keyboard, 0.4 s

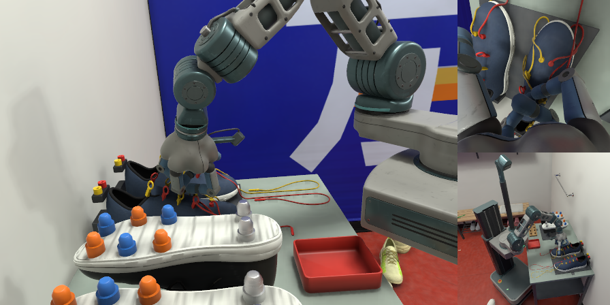R -111 332 674, -18 93 31, -48 19 -86, 83, tips 0 -126 136, 7 0 132, 0 -24 98, -7 0 132. Base. Camera 433, -2 34 94, 100 7 0

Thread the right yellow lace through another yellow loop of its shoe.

> a6 f2 s12 k14 q2 j6
